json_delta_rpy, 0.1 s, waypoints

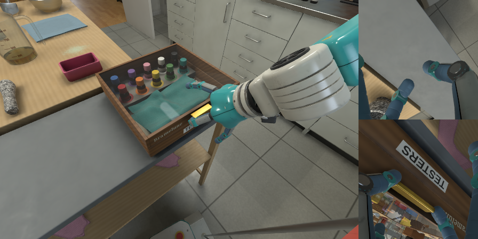R 343 -196 938, 59 17 -79, -23 97 4, 54, tips 0 -34 123, 75 0 122, 0 33 122, -75 0 122. L 314 211 1159, 0 0 -100, -96 -28 0, 20, tips 0 17 123, 90 0 114, 0 -16 123, -96 0 108. Base. Head -26 52. Camera 143 -33 1231, 56 -27 -78, -44 -90 0

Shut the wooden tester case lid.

{"right": {"position": {"x": 0.2, "y": -0.9, "z": -2.8}, "grip": 0.31, "thumb": {"thumb_x": 0.0, "thumb_y": 18.1, "thumb_z": -6.0}, "index": {"index_x": -0.1, "index_y": 0.0, "index_z": 0.1}, "middle": {"middle_x": 0.0, "middle_y": -30.0, "middle_z": -13.0}, "ring": {"ring_x": -1.0, "ring_y": 0.0, "ring_z": 0.0}}, "left": {"position": {"x": 0.5, "y": -0.4, "z": -0.3}, "rotation": {"roll": -0.1, "pitch": -0.1, "yaw": -0.3}, "grip": 0.15, "index": {"index_x": 3.8, "index_y": 0.0, "index_z": -3.4}, "middle": {"middle_x": 0.0, "middle_y": -0.1, "middle_z": 0.0}, "ring": {"ring_x": -0.1, "ring_y": 0.0, "ring_z": -0.1}}, "base": {"forward": -0.5, "left": 0.0, "turn_left": 0.0}, "head": {"pan": 0.0, "tilt": -0.1}}
